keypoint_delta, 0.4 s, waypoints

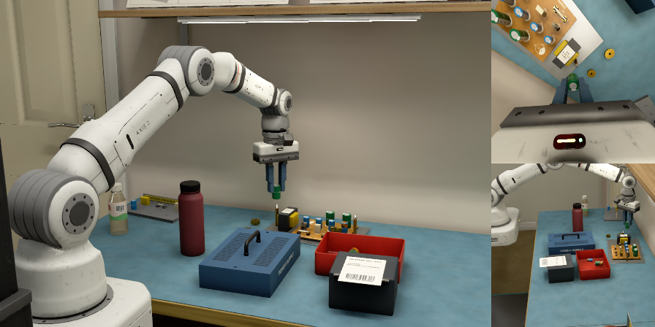R 73 443 1519, 0 100 1, -93 1 -38, 21. Base. Camera 546, 0 24 97, 100 2 0

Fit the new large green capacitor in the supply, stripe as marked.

R580501479474499502527499500
